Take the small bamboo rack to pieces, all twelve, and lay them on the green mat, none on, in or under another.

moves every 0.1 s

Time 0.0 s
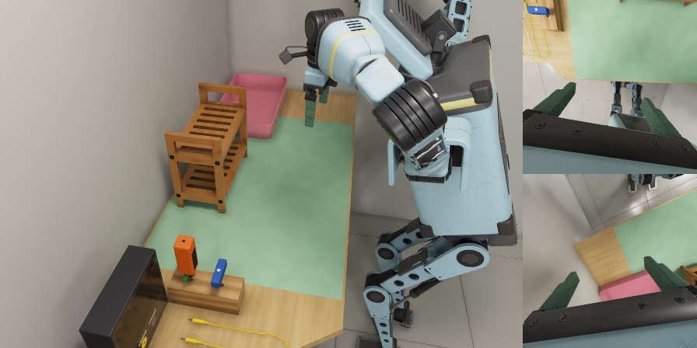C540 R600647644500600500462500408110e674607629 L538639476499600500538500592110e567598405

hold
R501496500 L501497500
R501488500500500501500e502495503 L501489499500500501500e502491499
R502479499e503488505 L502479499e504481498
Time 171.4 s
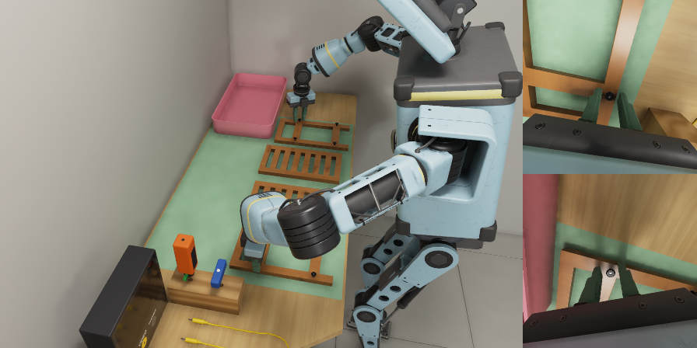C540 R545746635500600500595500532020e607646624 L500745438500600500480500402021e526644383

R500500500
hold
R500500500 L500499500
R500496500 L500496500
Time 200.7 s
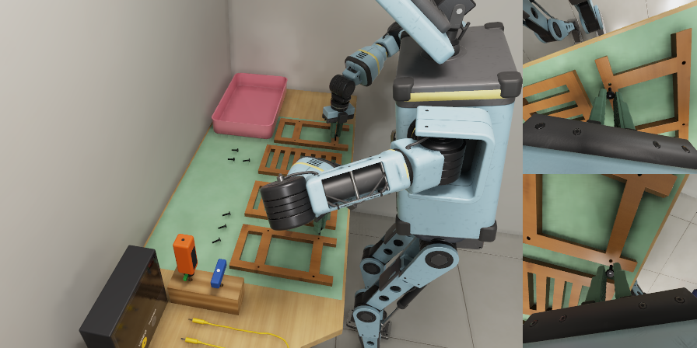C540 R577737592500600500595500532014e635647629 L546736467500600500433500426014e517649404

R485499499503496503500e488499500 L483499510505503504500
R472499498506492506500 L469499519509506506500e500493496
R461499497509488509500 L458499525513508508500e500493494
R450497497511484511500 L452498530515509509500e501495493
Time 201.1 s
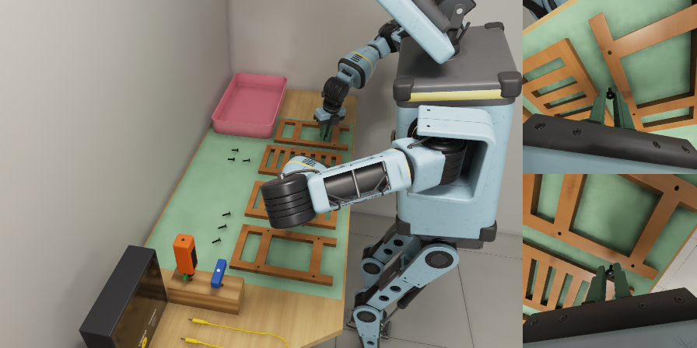C540 R563736591489599510589506546014e627649628 L532736476491598515426503433014e517646403

R445497496511483512500 L450498531516509510500e501498494
R444498495511482513500 L449500532516510510500e501502497
R444500495512482513500 L450502532516510510500e501506499
R443500495512482513500 L450502532516509510500e501508502
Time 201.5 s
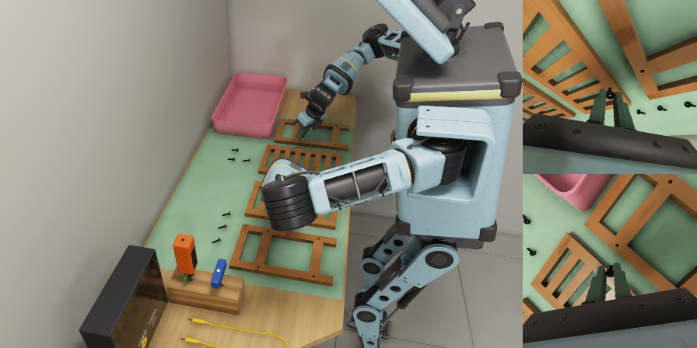C540 R539736588467592520572511569014e612652625 L510736489480590539417505445014e517646402

R443503495512483513500 L451505531516509510500e500512506
R444505494512483513500 L451508531516510510500e500515511
R444507494512482513500 L452509531516510510500e499517516
R444508494512482513500 L454509530516509510500e499517521
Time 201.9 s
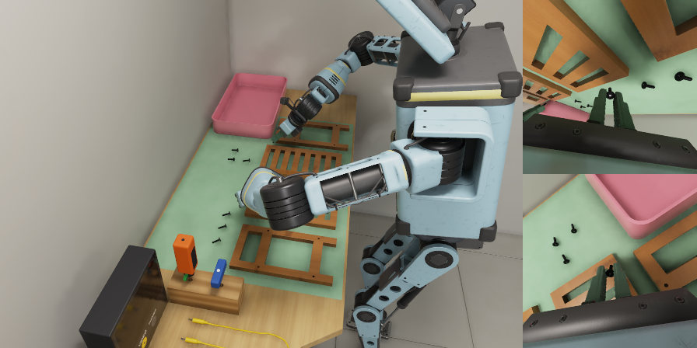C540 R514738586444580524549508587014e598657618 L488739501475575561409503459014e517651407

R446511493511482512500 L459511527514508509500
R451508493510484512500 L470510520510506507500
R459508495509487510500 L483514512506503504500
R472510496506491507500 L492515505
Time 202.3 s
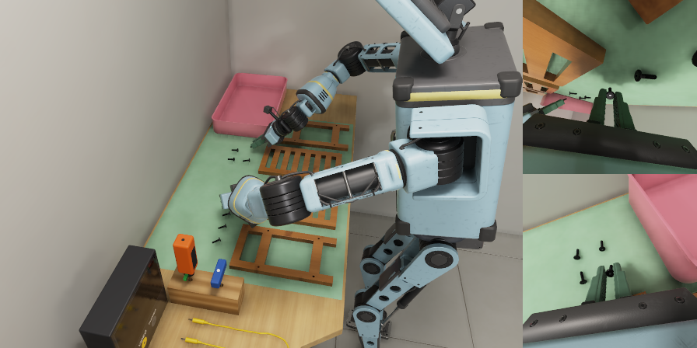C540 R494742582428567520528501596014e589663610 L477744508474565572406500466014e517658416

R484512498504494504500 L498513502502500500500
R494514500 L500508500501500500500
R499514501
R500508500
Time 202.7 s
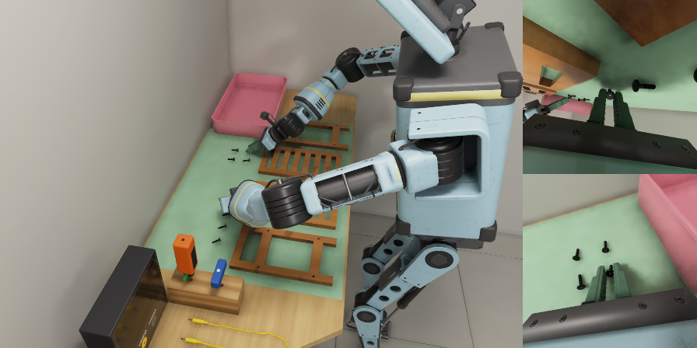C540 R492747582426564519525500597014e586668606 L477747508474564572406500466014e518662417

R501503500500500500511 L500501501500500500511
R500501501
hold
hold
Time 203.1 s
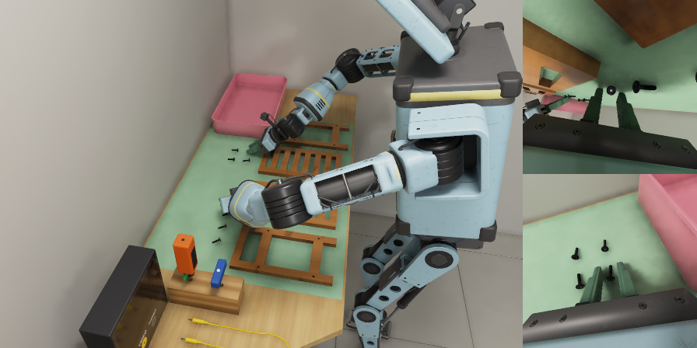C540 R492748582426564519525500597025e586668606 L477747508474564572406500466025e518662417

hold
hold
R500500500
R501497500 L501497499
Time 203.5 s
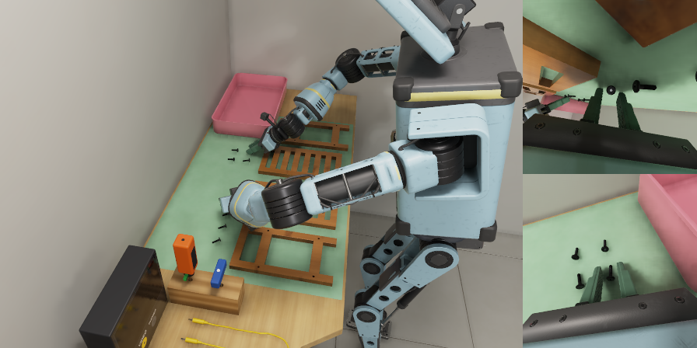C540 R492747582426564519525500597025e586668606 L477747508474564572406500466025e518662417

R503491499 L501491497
R506481498500500500530 L502481494499500500530
R512469496 L506469490
R518460495e512474519 L511460487
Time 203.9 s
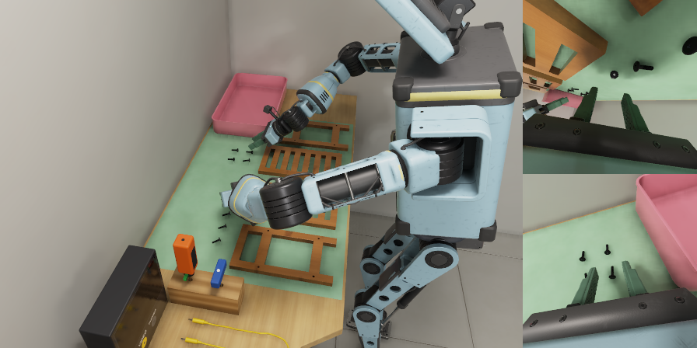C540 R495739581426564519525500597041e589663610 L478739506474564572406499466041e517656412

R523456493e514473520 L516457485
R525456492e517475518 L518456484
R526457493e518478517 L519456484
R524455493e517478515 L517455485e505466475
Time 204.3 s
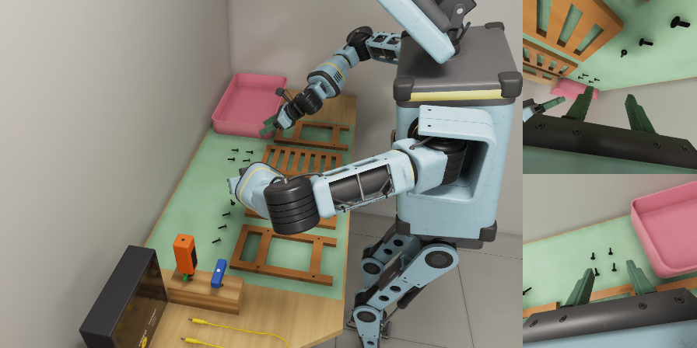C540 R506718578426564519525500597055e596652618 L486717499473564572406499466055e519644398

R525459492e516480512 L518460485
R521461493e514481510 L515461488
R515473495 L511473491
R509486497 L506487494
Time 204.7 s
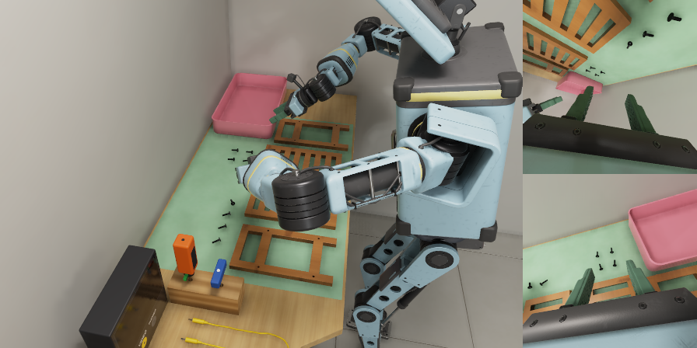C540 R515704576426564519525500597055e602645622 L492703494474564572406500466055e522633389

L501493498
L500498500
hold
R500500500
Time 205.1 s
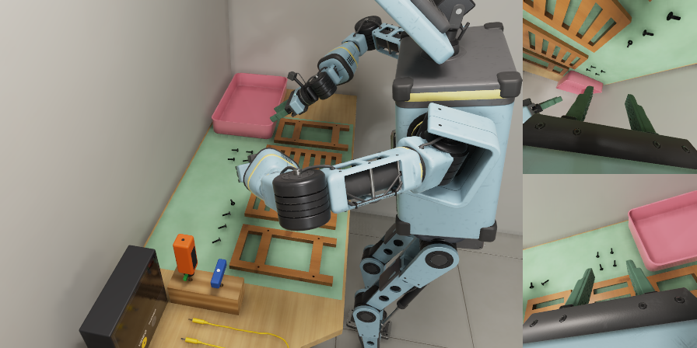C540 R515703576426564519525500597055e602644623 L492702494474564572406500466055e522631388

hold
hold
hold
hold
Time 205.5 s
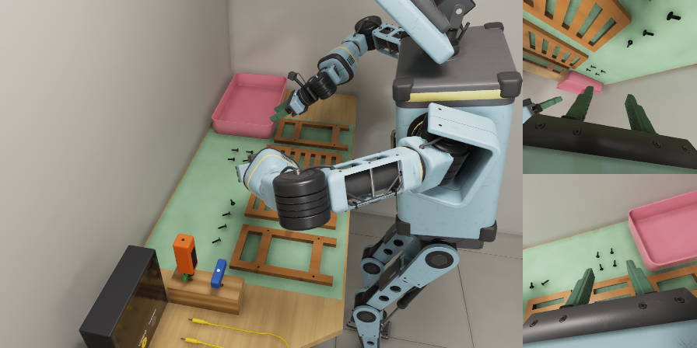C540 R515703576426564519525500597055e602644623 L492702494474564572406500466055e522631389

hold
hold
hold
hold
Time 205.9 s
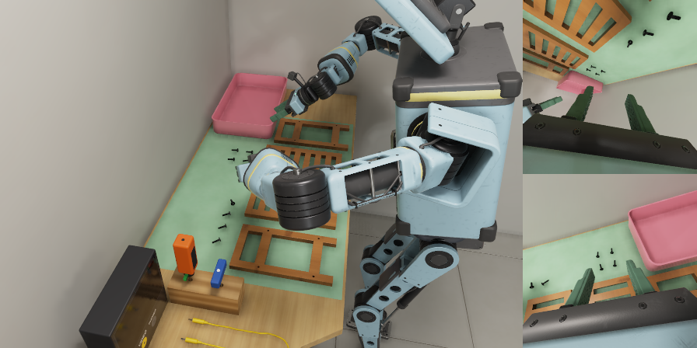C540 R515703576426564519525500597055e602644623 L492702494474564572406500466055e522631389

done
